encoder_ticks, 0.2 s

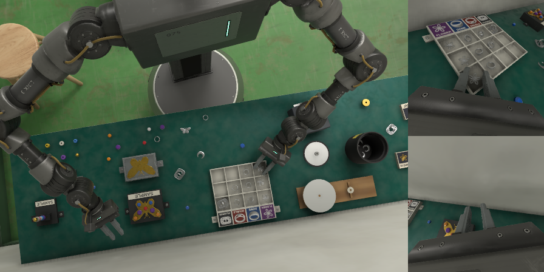R joints 41 68 -70 100 -8 -20 -102, 597 -421 145, 78 21 -59, 26 -97 0, 22. L joints 43 42 -90 96 -2 -15 -124, 517 133 23, 50 -62 -60, -78 -63 0, 30. Torso joints 842. Base. Camera 476 -79 1354, -10 3 -99, 26 97 0
2514,2817,1251,3189,1952,1819,887,22,2533,2529,1022,3135,2024,1880,635,30,842,0,0,2048

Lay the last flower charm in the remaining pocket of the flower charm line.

2514,2817,1251,3189,1952,1819,887,22,2546,2543,1027,3172,2008,1857,647,30,842,0,0,2048
